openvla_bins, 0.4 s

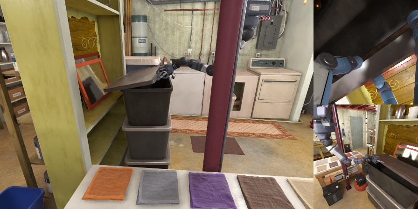R 18 -265 1582, -84 43 33, -53 -79 -32, 23, tips 0 -17 144, 91 -11 144, 1 21 146, -101 10 139. Base. Camera 677, 0 -94 -35

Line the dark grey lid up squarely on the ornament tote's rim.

141 120 132 123 123 129 14 128 128 128 128 128 128 128 128 128 128 128 128 128 128 128
